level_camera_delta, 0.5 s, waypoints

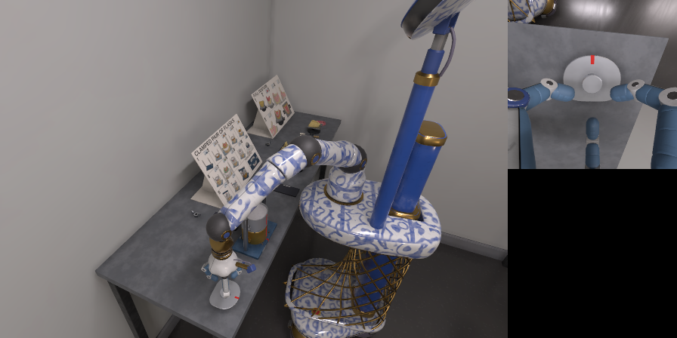R -90 832 547, 0 100 -1, -76 0 -64, 48, tips 0 -32 133, 28 16 132, -27 16 132. Base. Camera 902, 0 58 82, 100 0 0

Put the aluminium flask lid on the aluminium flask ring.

R496561502500502501500t500500500i500500500m500500500 B500500500
